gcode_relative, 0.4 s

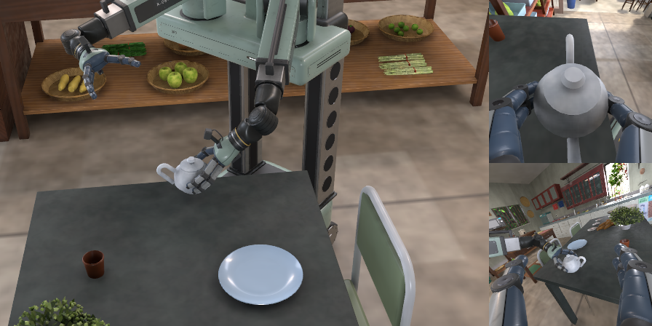R 550 -54 277, 24 97 -7, 92 -25 -29, 126, tips 0 -75 146, 12 74 147, -12 74 147. L 558 233 79, 52 -56 -65, -73 -68 0, 91, tips 0 55 146, 12 -53 147, -12 -53 147. Camera 1618 1260 1149, -64 -51 -58, -62 78 -1

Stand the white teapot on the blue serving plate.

T2 G91 G1 X32.3 Y77.7 Z0.9 A0.1 B0.2 C13.7 S76.9
